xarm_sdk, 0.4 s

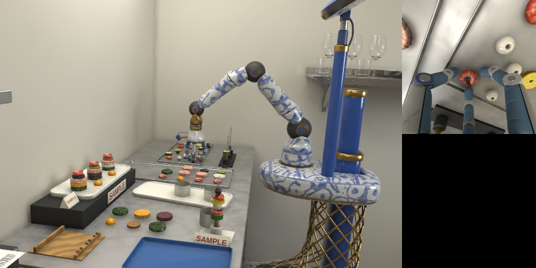R 548 20 20, 0 0 -100, 5 -100 0, 44, tips 0 -30 147, 26 15 147, -26 15 147. Base. Camera 233 1734 498, 16 -97 -20, -98 -17 4
arm.set_servo_cartesian([548.1, 20.0, 20.4, 179.8, 0.2, 3.0])
arm.set_gripper_position(262)
arm.move_thumb(0.0, -29.6, 146.7)
arm.move_index(26.1, 15.4, 146.6)
arm.move_middle(-25.8, 14.8, 146.8)
base.move(0.0, 0.0, 0.0)

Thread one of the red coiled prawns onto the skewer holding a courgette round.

arm.set_servo_cartesian([548.2, 20.0, 19.1, 179.8, 0.0, 3.0])
arm.set_gripper_position(208)
arm.move_thumb(0.0, -24.6, 146.7)
arm.move_index(22.0, 12.4, 146.6)
arm.move_middle(-20.8, 11.7, 146.8)
base.move(0.1, 0.0, 0.0)
